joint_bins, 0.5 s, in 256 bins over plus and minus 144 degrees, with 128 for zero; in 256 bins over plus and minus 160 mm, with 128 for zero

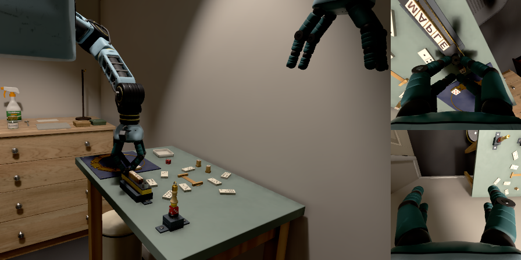R joints 102 70 -89 99 -84 102 120, 462 -359 381, 0 0 -100, 0 100 0, 112, tips 19 -66 131, 19 66 131, -19 66 131, -19 -66 131. L joints 79 43 -125 118 -121 58 -129, 319 155 59, 0 0 -100, -81 59 0, 13, tips 18 15 131, 19 -15 131, -19 -7 128, -19 8 128. Torso joints 821. Base. Camera 7 -599 343, 58 79 -20, 81 -58 6

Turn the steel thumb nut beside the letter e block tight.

128 128 128 128 128 128 128 255 128 128 128 128 128 128 128 128 128 128 128 128 129 127 127 127 129 127 122 0 128 128 128 128 129 128 128 127 128 128 127 128 128 128 128 128
